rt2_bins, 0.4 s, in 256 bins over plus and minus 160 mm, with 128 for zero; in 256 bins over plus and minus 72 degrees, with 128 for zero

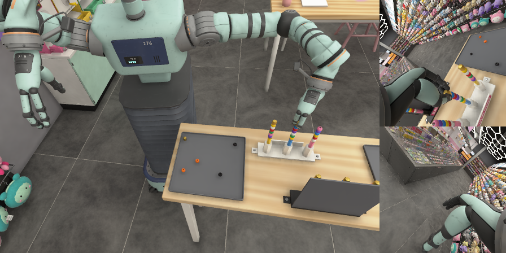R 527 -84 1251, 0 0 -100, 100 0 0, 81, tips 13 -10 103, 18 89 104, 3 90 105. L 384 523 988, -1 0 -100, -88 47 0, 6, tips 13 -30 104, 20 -48 106, 5 -49 105. Base. Camera 866 249 1592, -62 -9 -78, -3 100 -9

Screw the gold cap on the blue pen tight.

0 129 128 128 128 128 128 0 128 128 128 128 128 128 128 128 128 129 128 127 127 127 94 255 127 136 131 129 124 130 128 124 130 128 128 128
